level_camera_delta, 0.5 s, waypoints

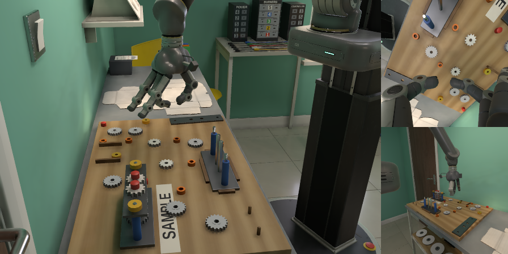R -50 402 1002, 0 100 0, -80 0 -61, 23, tips 0 -25 158, 30 123 158, 0 22 160, -30 123 158. Base. Camera 555, 0 43 90, 100 0 0

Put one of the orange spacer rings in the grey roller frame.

R508624518501480500501t500500500i500501499m500500500r500501499 B500500500
